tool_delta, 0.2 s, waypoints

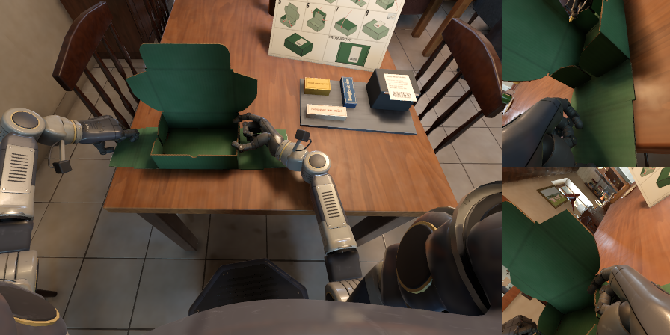R -44 510 404, -100 10 1, 1 -1 100, 44, tips 17 6 118, 15 87 120, 6 44 74, -10 40 66, -21 39 60. L -385 579 407, -2 97 24, -87 10 -49, 32, tips 14 -14 108, 16 -78 107, 6 -43 74, -10 -40 66, -22 -39 59. Base. Head -9 60. Camera 1339, 0 87 50, 100 0 0

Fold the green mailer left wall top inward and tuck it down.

R486499504500500501504t482497498i495503499m500500500r500500500l500500500 L501496500500501500498t502498499i500500500m500499499r500500500l500500499 B500500500
